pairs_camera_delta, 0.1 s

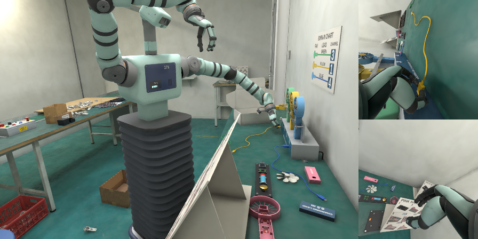R 93 -250 767, 6 96 27, 54 19 -82, 35, tips 12 15 104, 18 63 106, 4 63 105. L 609 50 1346, 54 84 6, 35 -29 89, 5, tips 17 -26 91, 15 -49 92, 6 -38 52. Base. Camera 485, -7 -96 -27

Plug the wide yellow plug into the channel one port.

R: position x=+0 y=+0 z=+0 rotation rx=+0.0 ry=+0.0 rz=+0.0 grip=-1 thumb thumb_x=+0 thumb_y=+0 thumb_z=+0 index index_x=+0 index_y=+0 index_z=+0 | L: position x=+1 y=+0 z=-1 grip=-5 thumb thumb_x=-1 thumb_y=-20 thumb_z=-13 index index_x=+4 index_y=+18 index_z=-13 middle middle_x=+0 middle_y=+0 middle_z=+0 | base forward=+0 left=+0 turn_left=+0.0
